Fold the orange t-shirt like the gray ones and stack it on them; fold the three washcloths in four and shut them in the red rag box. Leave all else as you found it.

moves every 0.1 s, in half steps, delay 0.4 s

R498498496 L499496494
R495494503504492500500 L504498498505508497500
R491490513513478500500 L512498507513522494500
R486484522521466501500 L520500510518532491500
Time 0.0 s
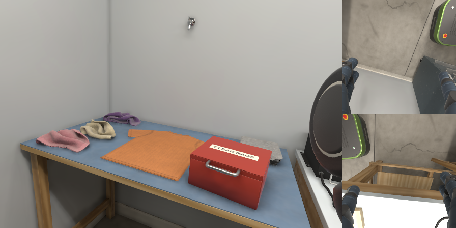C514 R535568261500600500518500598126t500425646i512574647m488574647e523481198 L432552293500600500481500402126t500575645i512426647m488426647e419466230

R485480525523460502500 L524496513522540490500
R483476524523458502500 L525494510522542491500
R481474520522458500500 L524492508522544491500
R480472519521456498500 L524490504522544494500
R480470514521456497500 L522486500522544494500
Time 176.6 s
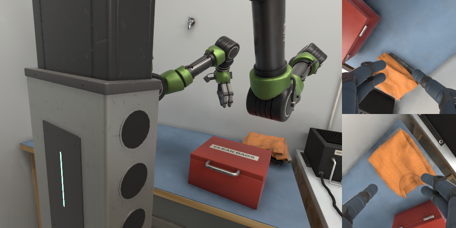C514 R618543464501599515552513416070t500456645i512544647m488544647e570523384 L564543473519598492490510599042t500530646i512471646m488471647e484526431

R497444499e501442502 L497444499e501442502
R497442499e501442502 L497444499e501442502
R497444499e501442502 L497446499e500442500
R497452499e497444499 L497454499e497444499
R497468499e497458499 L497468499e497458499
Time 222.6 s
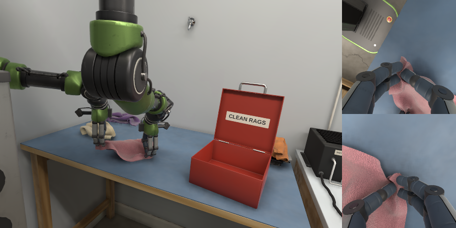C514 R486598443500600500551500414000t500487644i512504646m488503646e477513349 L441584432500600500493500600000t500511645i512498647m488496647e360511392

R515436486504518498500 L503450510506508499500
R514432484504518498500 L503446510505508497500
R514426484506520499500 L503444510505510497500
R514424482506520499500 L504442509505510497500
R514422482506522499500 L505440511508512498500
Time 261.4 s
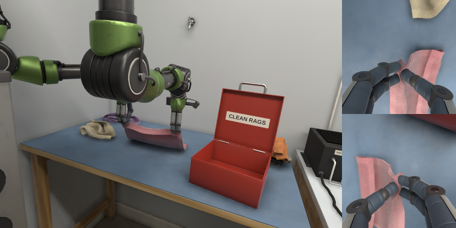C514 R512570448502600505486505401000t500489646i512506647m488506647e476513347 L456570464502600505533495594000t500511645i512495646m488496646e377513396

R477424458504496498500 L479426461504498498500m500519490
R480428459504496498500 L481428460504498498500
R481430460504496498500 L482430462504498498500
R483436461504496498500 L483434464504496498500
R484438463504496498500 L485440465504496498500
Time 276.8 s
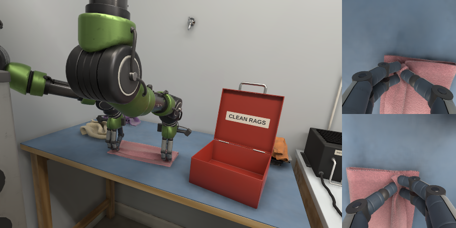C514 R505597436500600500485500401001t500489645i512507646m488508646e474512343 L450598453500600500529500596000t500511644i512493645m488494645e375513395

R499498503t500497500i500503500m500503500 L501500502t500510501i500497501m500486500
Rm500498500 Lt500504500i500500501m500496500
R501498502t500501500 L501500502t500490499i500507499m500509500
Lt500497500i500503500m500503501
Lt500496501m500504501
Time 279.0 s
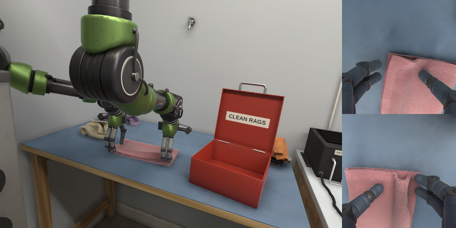C514 R505595438500600500485500401051t500465645i512533646m488533646e474513343 L450595455500600500529500596077t500550646i512457647m488457647e374513395

R480466519500464500500 L477448520501470497500
R477466520500460500500 L472448525501468497500
R473468522500458500500 L467448529503466496500
R469468524500456500500 L464450535503466496500
R468472525500456500500 L462452541503464496500
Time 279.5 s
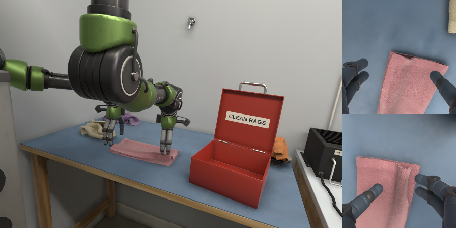C514 R503588440500600500497500400052t500465645i512533646m488534646e475513344 L448585456501600501518499598100t500559645i512442647m488442647e372513394

R468474525501454502500 L461454543503464496500
R468482522501454502500 L461460543504462498500
R469486519501454502500 L461464543504460498500
R470490517500454500500 L461468543503458496500
R469492515500454500500 L461470543503456496500
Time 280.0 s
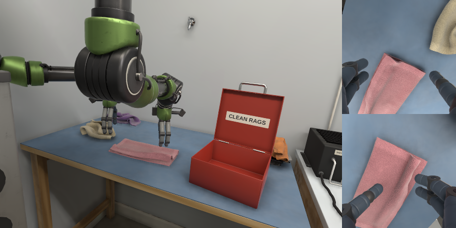C514 R498582445500600500527500404052t500465645i512533646m488534646e476513347 L441576463504600502494498600100t500559645i512442647m488442647e372513393

R471492514500454500500 L461472543503456496500
R473494513500454500500 L462474545503456496500
R472496511500456500500 L465476546503456496500
R475496512501458502500 L463478547503456496500
R476496510501458502500 L465482546503458496500
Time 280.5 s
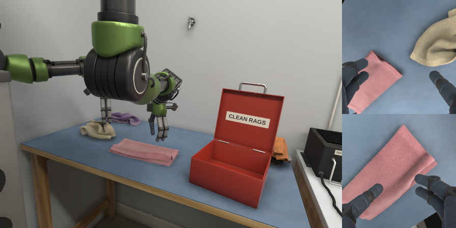C514 R492579449500600500556500417052t500465645i512533646m488534646e478513353 L434569472505600505466497594100t500559645i512442647m488442647e374513394

R476496510498460501500 L465484546503460496500
R478496509500462500500 L466486543503462496500
R479498508500466500500 L468486544503464496500
R481498507500468500500 L471490541504468498500
R483498506500470500500 L472492538502470499500
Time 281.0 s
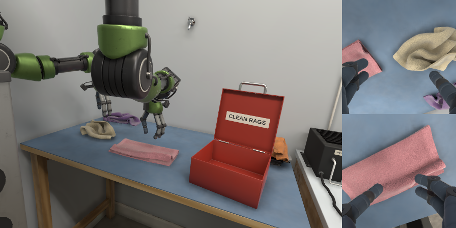C514 R487579452500600500578500438052t500465645i512533646m488534646e479513358 L427565482506599509439497580100t500559645i512442647m488442647e378513398

R485498505500472500500 L475494535502472499500
R487498504500476500500 L477496531501476497500
R490498503500484500500 L484496521501484497500
hold
hold
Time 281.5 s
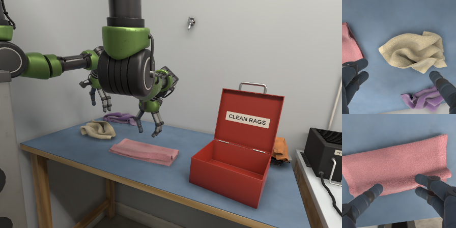C514 R483579454500600500591500458052t500465645i512533646m488534646e480512363 L421563491506599511422497563100t500559645i512442647m488442647e381513403

hold
hold
hold
hold
hold
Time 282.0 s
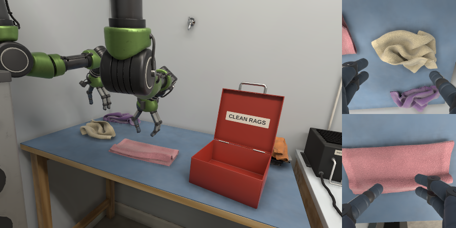C514 R481578454500600500594500466052t500465645i512533646m488534646e480512364 L418562494506599512417498556100t500559645i512442647m488442647e382512405

L501500497
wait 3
R499508498
R497518499
R498530501
R496536502
R496542502500502500500
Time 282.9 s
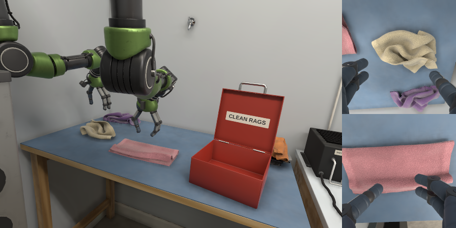C514 R481579454500600500594500466052t500465645i512533646m488534646e480512364 L418562494506599512417498556100t500559645i512442647m488442647e382512405

R496546502
R498548501
R497550499500502500500
R499548498
R499544498
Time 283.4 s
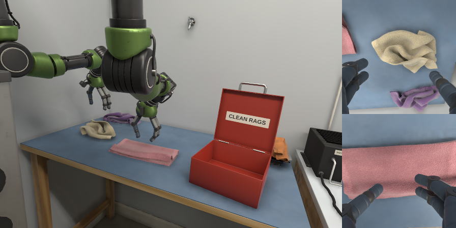C514 R481586455500600500594500465052t500465645i512533646m488534646e480512366 L418562494506599512417498556100t500559645i512442647m488442647e382512405

R499538498
R499532498
R499522498
hold
hold
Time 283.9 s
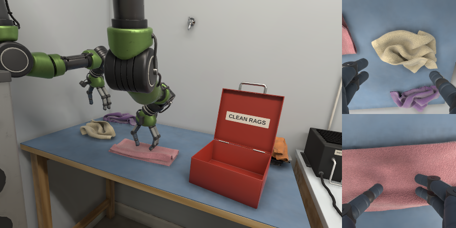C514 R481596455500600499593500465052t500465645i512533646m488534646e481511369 L418562494506599512417498556100t500559645i512442647m488442647e382512405

Rm500500501
Rt500500501i500501501
hold
Rt500504500i500496500m500496500
Rt500505500i500495500m500495500
Rt500505500i500495500m500495500
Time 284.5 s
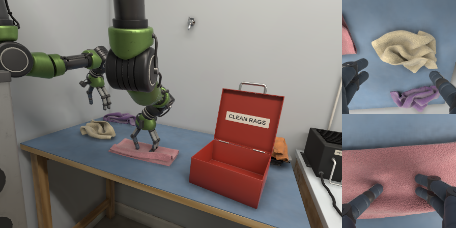C514 R480598455500600499593499465051t500466646i512534647m488534647e481511370 L418562494506599512417498556100t500559645i512442647m488442647e382512405

Rt500505500i500495500m500495500
Rt500505500i500495500m500495500
Rt500505500i500495500m500495500
Rt500505500i500495500m500495500
Rt500505500i500495500m500495500
Rt500505500i500495500m500495500
Rt500505500i500495500m500495500
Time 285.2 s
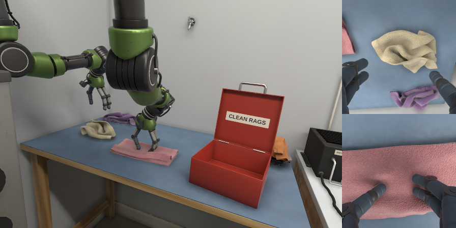C514 R481598455500600500593499465039t500472646i512528647m488528647e481511370 L418562494506599512417498556100t500559645i512442647m488442647e382512405

Rt500506500i500495500m500494500
Rt500506500i500495500m500494500
Rt500506500i500495500m500494500
Rt500506500i500495500m500494500
Rt500506500i500495500m500494500
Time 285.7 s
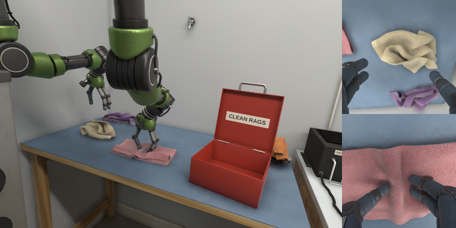C514 R481598455500600500593500465027t500478646i512522647m488523647e481511370 L418562494506599512417498556100t500559645i512442647m488442647e382512405

Rt500506500i500495500m500494500
Rt500507499i500495500m500493499
Rt500507499i500494500m500493499
Rt500503499i500494500m500493499
Ri500494499m500496499
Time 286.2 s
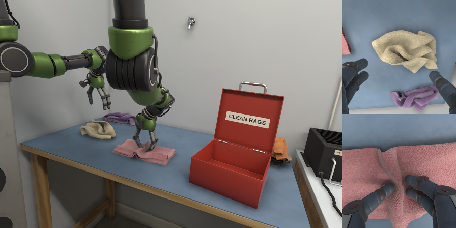C514 R480598455500600500593500465015t500485646i512517647m488516647e481511370 L418562494506599512417498556100t500559645i512442647m488442647e382512405

Ri500493499m500498499
Ri500493499
Ri500498499m500498499
Rt500512495i500491496m500490497
Rt500521489i500485492m500483493
Rt500527485i500479490m500478490
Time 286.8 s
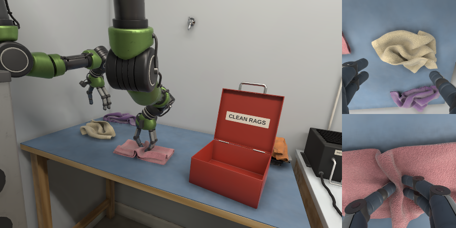C514 R481598455500600500593500465009t500486647i512511648m488513647e481511370 L418562494506599512417498556100t500559645i512442647m488442647e382512405

hold
Ri500481491m500481491
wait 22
R498482496501502502500
R498464496
R500446496
R501434497500502500500
R501428497500504500500
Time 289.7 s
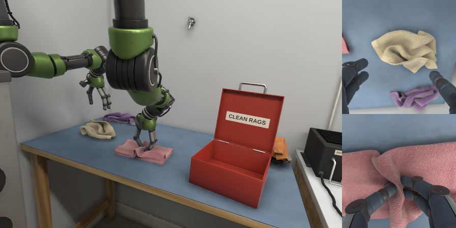C514 R481598455500600500593500464003t500489645i512509646m488510646e481511370 L418562494506599512417498556100t500559645i512442647m488442647e382512405

R503424496
R503424496500504500500
R504420498
R505422496500504500500
R506422495500504500500
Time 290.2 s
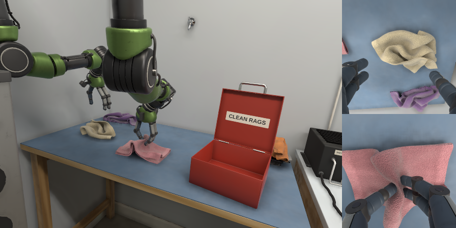C514 R481587455500600500593500463003t500490645i512509646m488510646e480512365 L418562494506599512417498556100t500559645i512442647m488442647e382512405

R512424492502508499500
R517426489504510498500
R532426480504512498500
R547426473505514497500
R564428462507516497500
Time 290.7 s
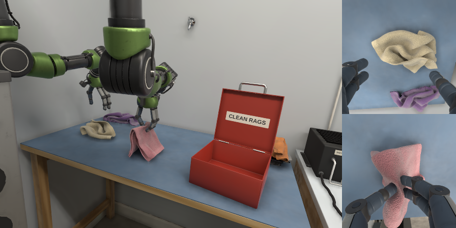C514 R482572454500600500592500460003t500490645i512509646m488510646e480512362 L418562494506599512417498556100t500559645i512442647m488442647e382512405

R577432456507518497500
R586438452508518498500
R591446449508516498500
R591456449507516497500
R587468451505514497500
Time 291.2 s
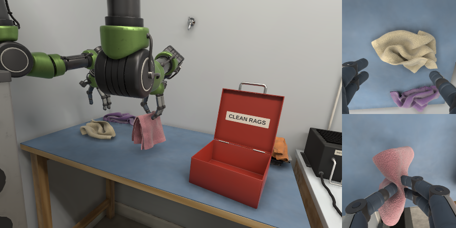C514 R490557450502600504588501452003t500490645i512509646m488510646e479513357 L418562494506599512417498556100t500559645i512442647m488442647e382512405

R584478453505512497500
R581484456504510498500
R578488455502510499500
R577490458502508499500
R575490457502508499500
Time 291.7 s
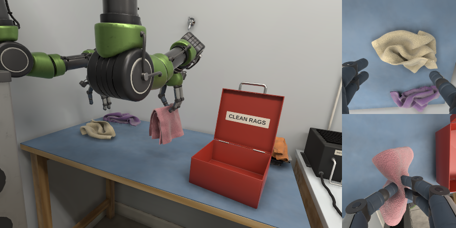C514 R508548441503600509582503443003t500490645i512509646m488510646e478513353 L418562494506599512417498556100t500559645i512442647m488442647e382512405

R573492458502506499500 L499498498
R569492460502508499500
R568494461
R563496465502506499500
R559498467502506499500
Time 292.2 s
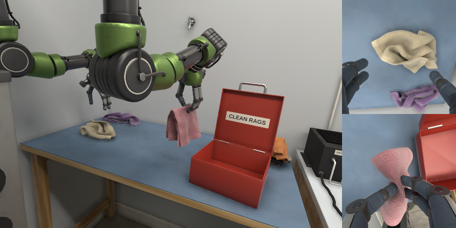C514 R524546432504599511579504438003t500490645i512509646m488510646e479513354 L418562494506599512417498556100t500559645i512442647m488442647e382512405

R554498469
R548498470501504497500
R534498479
hold
R506498495500502500500
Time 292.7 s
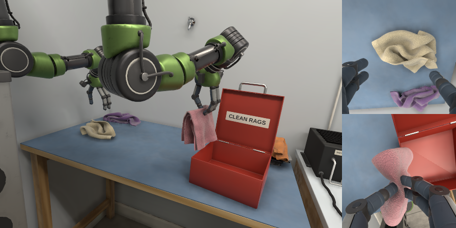C514 R537545425505599512576505435002t500490645i512509646m488510646e483513356 L418562494506599512417498556100t500559645i512442647m488442647e382512405

hold
hold
hold
hold
hold
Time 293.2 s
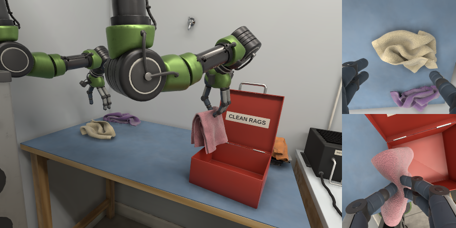C514 R543545422505599513575504434002t500490645i512509646m488510646e484513356 L418562494506599512417498556100t500559645i512442647m488442647e382512405

hold
hold
hold
hold
hold
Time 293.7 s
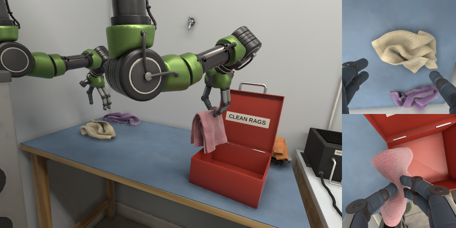C514 R543545422505599513575504434002t500490645i512509646m488510646e484513356 L418562494506599512417498556100t500559645i512442647m488442647e382512405

hold
hold
hold
hold
hold
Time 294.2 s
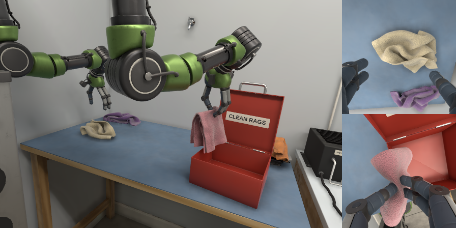C514 R543545422505599513575504434002t500490645i512509646m488510646e484513356 L418562494506599512417498556100t500559645i512442647m488442647e382512405

hold
hold
hold
hold
hold
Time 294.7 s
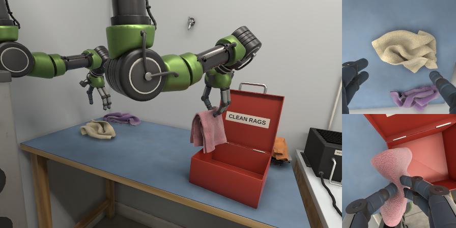C514 R543545422505599513575504434002t500490645i512509646m488510646e484513356 L418562494506599512417498556100t500559645i512442647m488442647e382512405

hold
hold
hold
hold
hold
